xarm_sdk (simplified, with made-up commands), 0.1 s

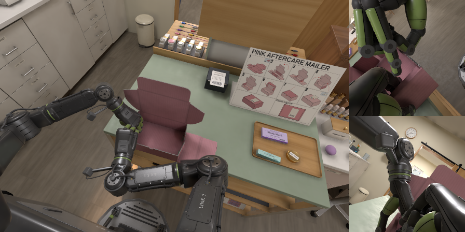R 406 86 957, 69 22 -69, 66 20 72, 0, tips 21 44 80, 18 46 124, 6 43 75, -10 40 66, -22 39 60. L 445 97 883, 0 -1 -100, 20 98 -1, 3, tips 16 -41 124, 21 -61 125, 4 -58 124, -13 -54 120, -27 -58 109. Base. Camera 146 -167 1580, 54 13 -83, 32 -95 5
right.set_servo_cartesian([406.5, 86.0, 957.3, 133.8, -0.3, 107.3])
right.set_gripper_position(0)
right.move_thumb(21.1, 43.9, 80.4)
right.move_index(17.6, 45.6, 123.7)
right.move_middle(6.4, 43.5, 74.8)
right.move_ring(-10.0, 39.9, 66.1)
right.move_little(-22.4, 39.0, 59.5)
left.set_servo_cartesian([445.3, 97.4, 882.6, -179.5, 0.2, 168.6])
left.set_gripper_position(30)
left.move_thumb(15.8, -40.9, 123.6)
left.move_index(20.9, -61.0, 124.7)
left.move_middle(4.4, -57.7, 124.3)
left.move_ring(-12.6, -54.1, 120.5)
left.move_little(-26.8, -57.7, 108.8)
base.move(0.0, 0.0, 0.0)

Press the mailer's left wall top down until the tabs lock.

right.set_servo_cartesian([407.2, 86.4, 944.6, 133.9, -0.2, 107.3])
right.move_thumb(21.2, 44.3, 80.6)
right.move_index(17.6, 47.6, 123.8)
right.move_middle(6.4, 43.9, 74.7)
right.move_ring(-10.0, 39.8, 65.9)
left.set_servo_cartesian([444.8, 98.4, 878.6, -179.8, -0.1, 168.6])
left.set_gripper_position(0)
left.move_thumb(12.8, -56.4, 117.6)
left.move_index(21.0, -50.5, 121.2)
left.move_middle(4.4, -53.2, 122.8)
left.move_ring(-12.3, -52.8, 120.0)
base.move(-0.1, -0.1, 0.0)
